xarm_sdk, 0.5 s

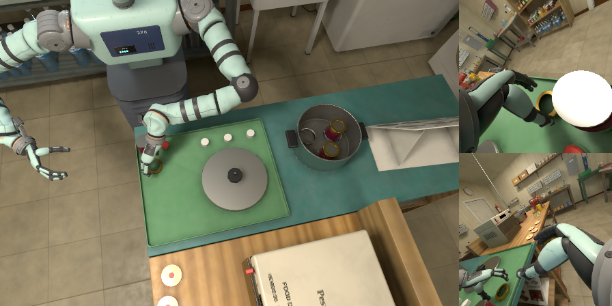R 459 -267 185, 13 95 -27, 99 -13 0, 67, tips 13 0 104, 18 79 105, 3 79 105. L 456 -25 47, 0 0 -100, -84 55 0, 67, tips 13 1 105, 18 -79 105, 3 -79 106. Base. Camera 896 135 1085, -38 11 -92, 20 98 3
right.set_servo_cartesian([459.4, -266.7, 185.1, -179.7, -74.1, 82.2])
right.set_gripper_position(704)
right.move_thumb(12.5, -0.4, 104.5)
right.move_index(17.6, 79.0, 105.5)
right.move_middle(3.4, 78.9, 105.5)
left.set_servo_cartesian([455.5, -25.4, 47.1, -180.0, 0.0, -123.0])
left.set_gripper_position(705)
left.move_thumb(12.7, 0.6, 104.5)
left.move_index(17.8, -78.9, 105.2)
left.move_middle(3.4, -78.8, 105.7)
base.move(0.0, 0.0, 0.0)

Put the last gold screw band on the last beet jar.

right.set_servo_cartesian([459.4, -266.5, 185.2, -179.9, -74.2, 82.4])
right.set_gripper_position(700)
right.move_thumb(13.0, -0.9, 104.4)
right.move_index(17.8, 79.6, 105.4)
right.move_middle(3.2, 79.1, 105.5)
left.set_servo_cartesian([456.3, -23.2, 46.9, -180.0, 0.1, -122.9])
left.move_thumb(12.7, 0.5, 104.5)
left.move_index(17.7, -78.3, 105.1)
left.move_middle(3.4, -78.9, 105.7)
base.move(0.0, -0.2, 0.0)
